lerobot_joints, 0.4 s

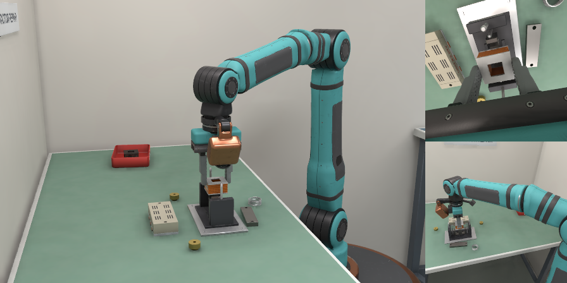R joints -43 -1 101 0 80 -51, 487 401 964, 0 -1 -100, -100 -8 0, 47. Camera 649 1530 1359, -13 -96 -26, -99 14 0
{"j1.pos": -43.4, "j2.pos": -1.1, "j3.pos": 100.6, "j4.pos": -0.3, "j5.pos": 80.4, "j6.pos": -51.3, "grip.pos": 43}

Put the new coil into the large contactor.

{"j1.pos": -43.3, "j2.pos": -1.0, "j3.pos": 101.4, "j4.pos": -0.1, "j5.pos": 79.4, "j6.pos": -51.4, "grip.pos": 36}
